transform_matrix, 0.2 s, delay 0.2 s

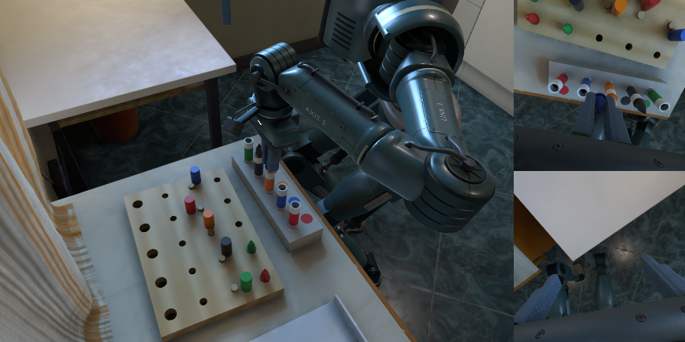R 372 -187 223, 0 0 -100, 0 -100 0, 110. L 303 306 159, 0 0 -100, 36 -93 0, 13. Base. Camera 375 849 727, -6 -67 -74, -100 7 1
right matrix: 1.000 0.000 0.000 0.372 0.000 -1.000 0.001 -0.187 0.000 -0.001 -1.000 0.223; gripper: 0.110
left matrix: 0.933 0.359 0.000 0.303 0.359 -0.933 -0.004 0.306 -0.001 0.004 -1.000 0.159; gripper: 0.013
base: 0.000 0.000 0.000

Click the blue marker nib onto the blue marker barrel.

right matrix: 1.000 0.000 0.000 0.372 0.000 -1.000 0.000 -0.187 0.000 0.000 -1.000 0.222
left matrix: 0.933 0.359 -0.001 0.279 0.359 -0.933 -0.004 0.323 -0.003 0.003 -1.000 0.142; gripper: 0.007
